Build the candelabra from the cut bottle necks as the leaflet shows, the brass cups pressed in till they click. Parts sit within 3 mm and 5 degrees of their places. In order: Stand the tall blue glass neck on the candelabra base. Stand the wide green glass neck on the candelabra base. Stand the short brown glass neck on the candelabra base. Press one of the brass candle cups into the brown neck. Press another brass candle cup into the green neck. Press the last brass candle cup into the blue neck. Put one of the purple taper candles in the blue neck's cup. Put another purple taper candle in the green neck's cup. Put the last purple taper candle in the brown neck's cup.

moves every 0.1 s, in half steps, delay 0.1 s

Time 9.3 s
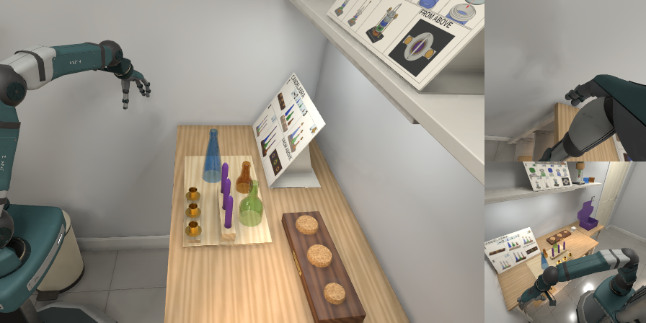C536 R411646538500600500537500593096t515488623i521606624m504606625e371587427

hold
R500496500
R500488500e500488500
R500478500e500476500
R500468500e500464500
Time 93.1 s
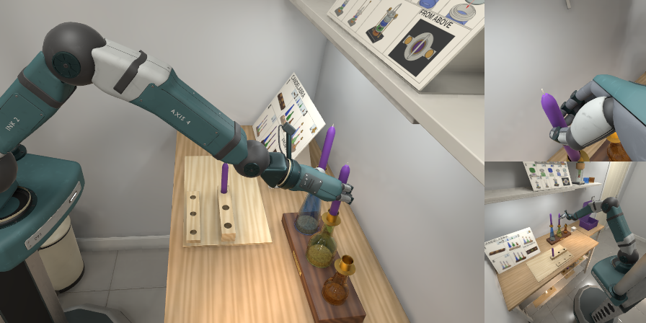C536 R564624402564550559568500426014t515532624i520560625m504560625e436552389

R498514501
hold
hold
hold
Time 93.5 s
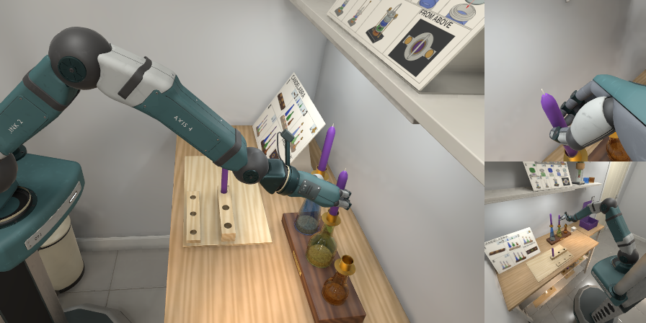C536 R564626402564550559568500426014t515532624i521560625m504560625e437553389

Rt501512497i500493498m500497499
Rt499500500i500499500m500499500
R500502500t500498500i500502500m500502500
Rt500496500i500504500m500504500
Rt500495500i500506500m500507500
Ri500506500
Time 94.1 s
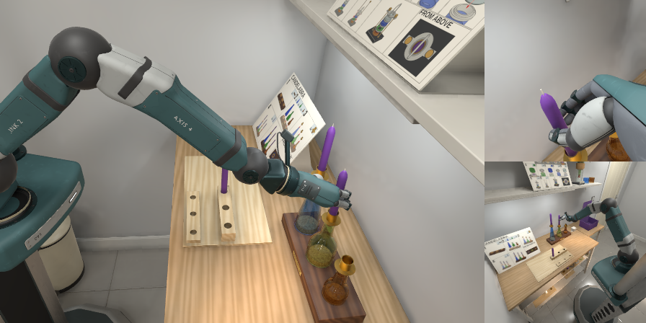C536 R564626402564550559568500426021t515528625i521564625m504563625e437553389

Rt500498500i500503500
hold
R494494494t500491500i500509500m500509500
R483486485500502500500m500509500
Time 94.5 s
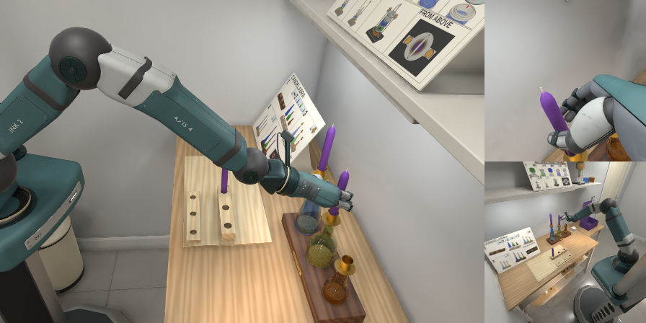C536 R564626402564550559568500426028t515525625i521568625m504568625e437553389

R469480477500504500500
R457478478
R446492494
R435514520500496500500
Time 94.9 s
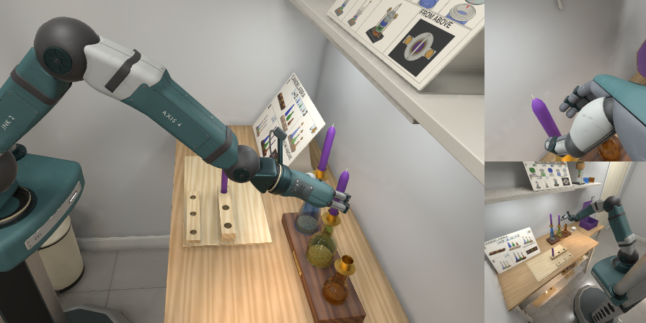C536 R557623398565550557566500425046t515517625i521577625m504577625e430546388

R427532542500492500500
R425544557500490500500
R422548564500488500500
R422550567501488502500
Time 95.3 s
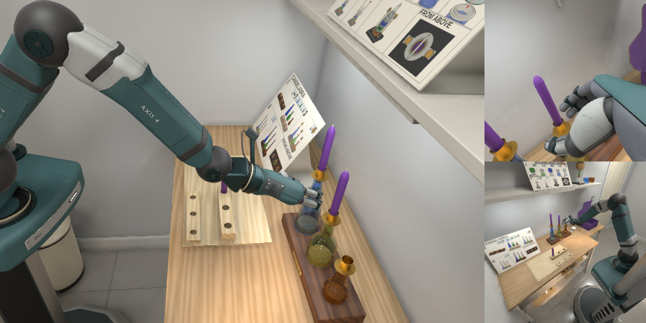C536 R543628405563550560569500428046t515516625i521577625m504577625e426544390

R422548567501486502500
R423550568500486500500
R425550569500484500500
R426552571500484500500
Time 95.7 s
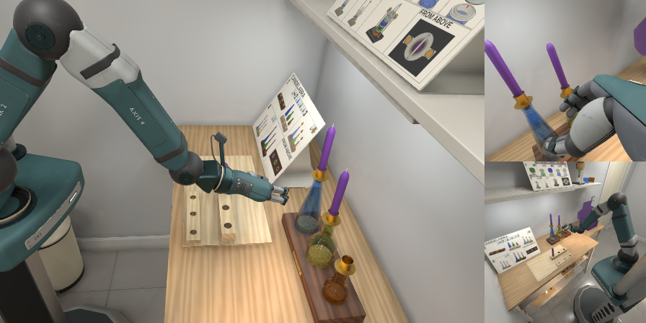C536 R525640420556550566576500436046t515516625i521577625m504577625e425543395

R426552571501484502500
R426552571501482502500
R425552572500482500500
R426550571500482500500
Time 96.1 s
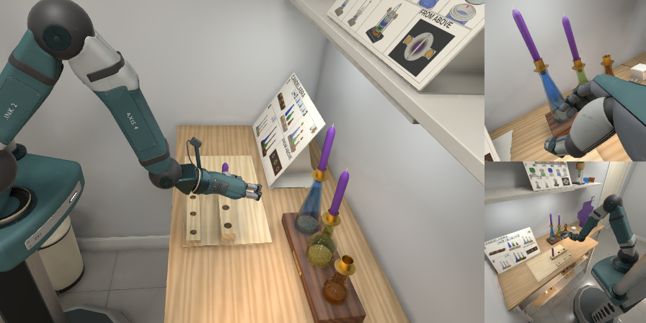C536 R509651434548550572583500445046t515516625i521577625m504577625e428546402

R431552570500482500500
R439550572500482500500
R455546567500484500500
R478534554500488500500
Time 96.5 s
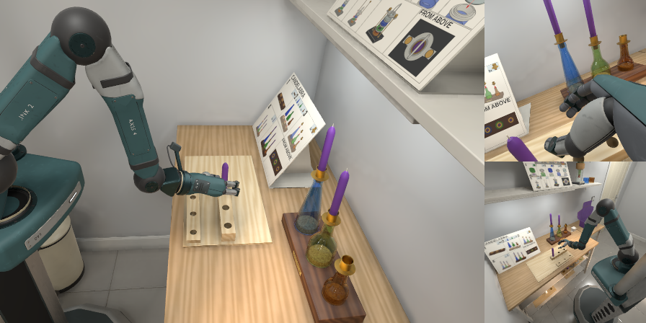C536 R495661448538550578590500456046t515516625i521577625m504577625e432553412

R494522535501492502500
R499508517
R499502506
hold
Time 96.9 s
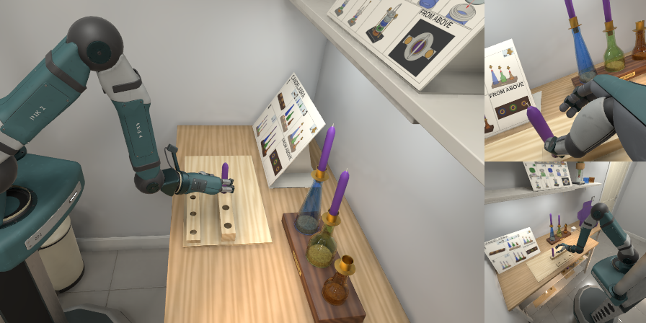C536 R494665454534550580592500460046t515516625i521577625m504577625e433555415

hold
R505506511500498500500t500505500i500498500m500499500
R508514523500496500500t501511498i500494499m500497499
R509518530500496500500t500503500i500499500m500499500
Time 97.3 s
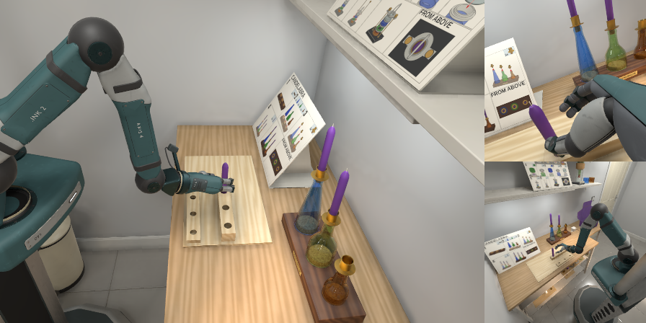C536 R494667456533550580592500462040t515521624i521575625m504576625e434557416

R509518530500496500500t501508499i500495500m500497500
R509514525502496499500t500500501m500496501
R507512519m500495500
R505506511500498500500t500502500i500498500m500498500
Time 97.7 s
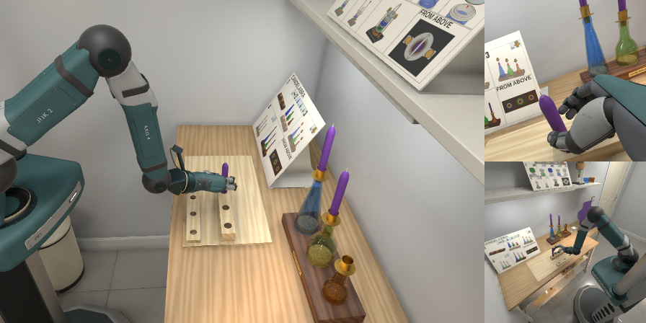C536 R496670461531549581593500464032t516525624i521570625m504573626e436560419

Rt500499500i501500500m500498500
hold
Rt499504500i500496500m500495500
Rm500495500
Ri500496500m500495500
